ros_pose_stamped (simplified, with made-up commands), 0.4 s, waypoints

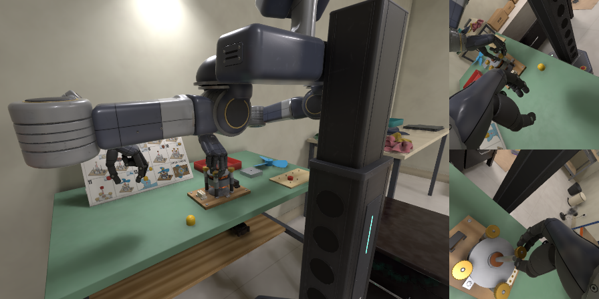R 282 103 112, 10 6 -99, -99 -5 -10, 20, tips 14 27 125, 24 63 126, 6 62 126, -10 40 66, -21 39 60. L 320 385 152, 1 0 -100, 35 94 0, 40, tips 15 -19 124, 24 -74 125, 7 -74 125, -10 -40 66, -22 -39 59. Base. Camera -312 503 388, 78 -58 -26, -60 -80 -2
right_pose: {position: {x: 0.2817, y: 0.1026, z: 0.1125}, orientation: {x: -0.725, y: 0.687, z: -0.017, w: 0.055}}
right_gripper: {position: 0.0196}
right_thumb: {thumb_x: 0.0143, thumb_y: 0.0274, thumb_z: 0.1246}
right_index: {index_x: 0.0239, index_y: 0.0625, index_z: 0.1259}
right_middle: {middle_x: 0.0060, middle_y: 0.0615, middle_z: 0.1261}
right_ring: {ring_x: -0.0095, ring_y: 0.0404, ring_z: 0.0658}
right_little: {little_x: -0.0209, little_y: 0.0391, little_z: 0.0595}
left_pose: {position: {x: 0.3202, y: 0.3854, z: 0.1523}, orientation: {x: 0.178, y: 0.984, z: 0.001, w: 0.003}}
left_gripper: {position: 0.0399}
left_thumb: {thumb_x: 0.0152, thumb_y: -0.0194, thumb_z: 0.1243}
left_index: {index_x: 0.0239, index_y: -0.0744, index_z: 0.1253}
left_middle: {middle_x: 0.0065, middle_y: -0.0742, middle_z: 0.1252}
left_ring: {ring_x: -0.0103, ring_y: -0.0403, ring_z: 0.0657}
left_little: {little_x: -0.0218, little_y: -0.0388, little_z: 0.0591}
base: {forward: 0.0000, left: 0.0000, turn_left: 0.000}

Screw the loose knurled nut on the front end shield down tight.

right_pose: {position: {x: 0.2823, y: 0.1037, z: 0.1119}, orientation: {x: -0.572, y: 0.818, z: -0.030, w: 0.054}}
right_gripper: {position: 0.0010}
right_thumb: {thumb_x: 0.0172, thumb_y: 0.0523, thumb_z: 0.1175}
right_index: {index_x: 0.0228, index_y: 0.0528, index_z: 0.1223}
right_middle: {middle_x: 0.0061, middle_y: 0.0518, middle_z: 0.1213}
right_ring: {ring_x: -0.0095, ring_y: 0.0404, ring_z: 0.0616}
right_little: {little_x: -0.0209, little_y: 0.0391, little_z: 0.0564}
left_pose: {position: {x: 0.3203, y: 0.3856, z: 0.1523}, orientation: {x: 0.178, y: 0.984, z: 0.001, w: 0.003}}
left_thumb: {thumb_x: 0.0154, thumb_y: -0.0192, thumb_z: 0.1244}
left_index: {index_x: 0.0238, index_y: -0.0745, index_z: 0.1253}
left_middle: {middle_x: 0.0068, middle_y: -0.0746, middle_z: 0.1252}
left_ring: {ring_x: -0.0103, ring_y: -0.0402, ring_z: 0.0656}
left_little: {little_x: -0.0215, little_y: -0.0388, little_z: 0.0592}
base: {forward: -0.0001, left: 0.0000, turn_left: 0.000}
